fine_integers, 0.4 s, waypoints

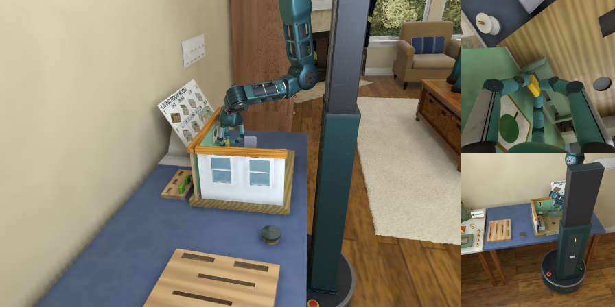R 285 9 106, 10 -16 -98, -51 84 -19, 25, tips 0 -25 153, 9 5 147, -24 14 152. Base. Camera -2 1139 631, 22 -87 -44, -97 -22 -5
28471,896,10648,-8230,29679,-2781,2486,0,-2475,15261,889,513,14688,-2354,1359,15241,0,0,0

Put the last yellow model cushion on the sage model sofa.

28567,902,9776,-8428,29801,-2654,1025,0,-1346,14839,906,481,14694,-771,669,14603,-10,0,1
